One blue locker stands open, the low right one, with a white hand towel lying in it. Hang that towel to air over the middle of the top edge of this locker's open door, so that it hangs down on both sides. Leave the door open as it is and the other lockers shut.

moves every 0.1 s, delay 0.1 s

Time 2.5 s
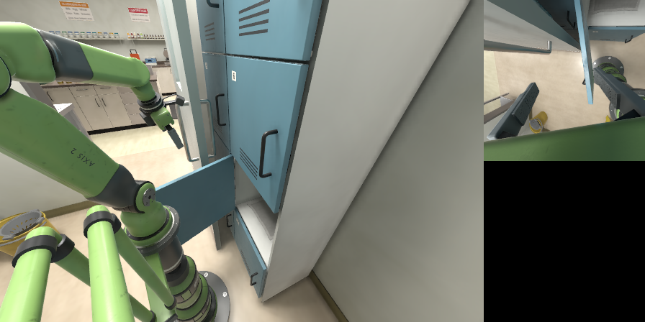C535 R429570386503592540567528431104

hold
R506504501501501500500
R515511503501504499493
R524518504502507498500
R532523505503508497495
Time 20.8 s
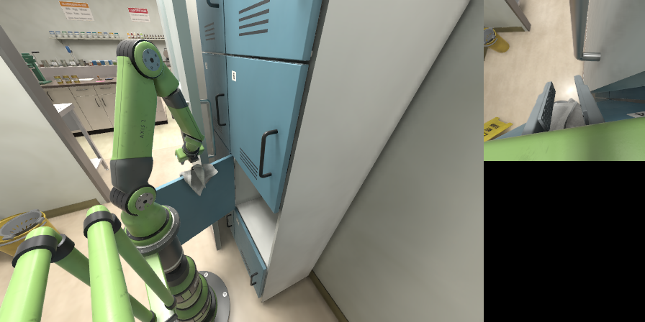C535 R426614410458577549575500566038

R500473501501500501507
R500463501503500502500
R502456498504500504500
R508452491506500506500
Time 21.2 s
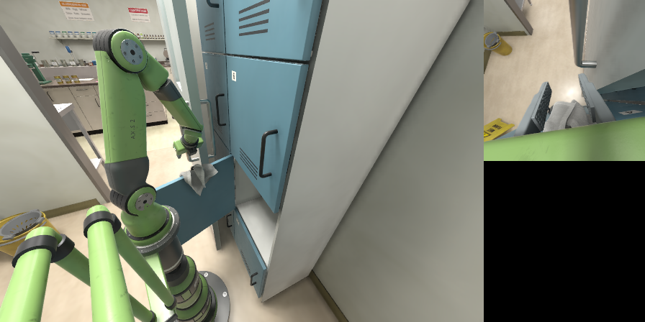C535 R426602410456574551575499566050

R514454484508500507500
R517462481509500508500
R517471481509500508500
R515480483507500506500
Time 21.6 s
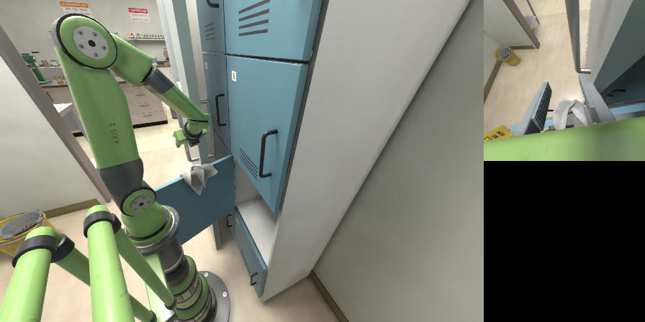C535 R432584403450564558576500565050

R510487487505499504500
R505493494
R502498499501500501500
hold
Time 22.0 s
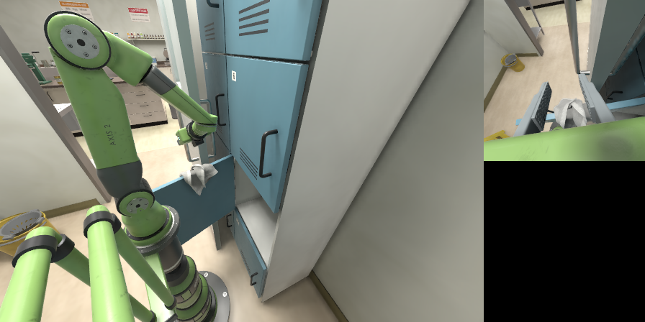C535 R435580399446558562575500566050

R500501500
hold
hold
hold
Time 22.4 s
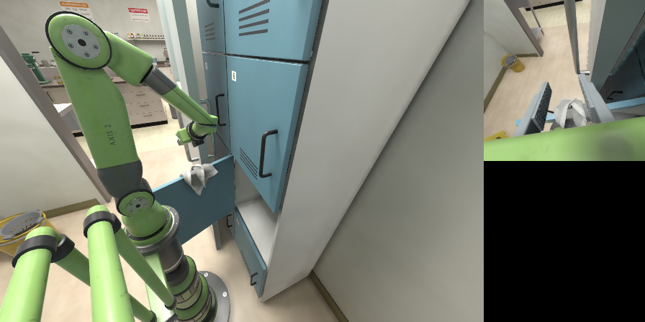C535 R435580399446557562575500566050

hold
hold
hold
hold
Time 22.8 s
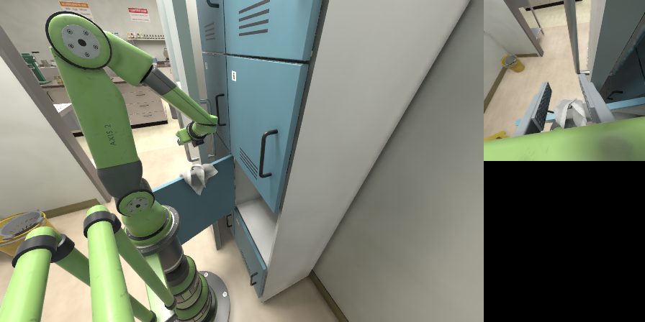C535 R435580399446557562575500566050

done
